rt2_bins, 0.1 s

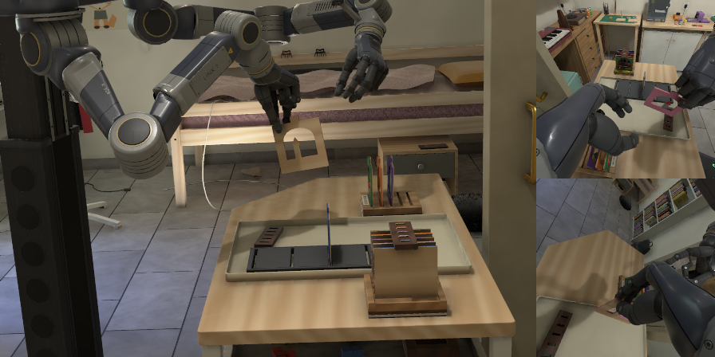R 452 1 1066, 20 -1 -98, 7 100 0, 0, tips 15 38 124, 24 51 126, 6 54 125, -10 42 56, -22 42 51. L 556 134 1109, -45 -37 -81, -66 75 2, 36, tips 15 -21 125, 24 -72 126, 6 -72 126, -10 -40 66, -21 -39 59. Base. Camera 1021 -1679 1446, -32 91 -27, 95 32 -6

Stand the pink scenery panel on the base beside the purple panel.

0 127 133 131 128 127 143 255 128 128 128 128 128 128 128 128 128 128 128 128 128 128 128 125 125 132 129 126 116 158 128 128 128 128 128 128 128 128 128 128 128 128 128 128 128 128 128 128
